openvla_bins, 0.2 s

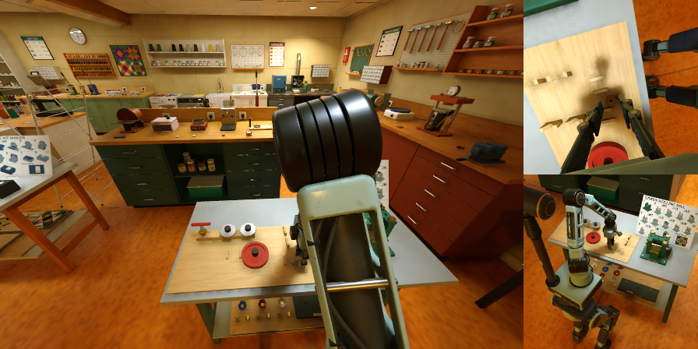R 146 314 662, 0 84 54, 9 54 -84, 36. Base. Camera 677, 0 -84 -54

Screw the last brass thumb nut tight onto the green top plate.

128 137 134 128 128 128 67 128 128 128
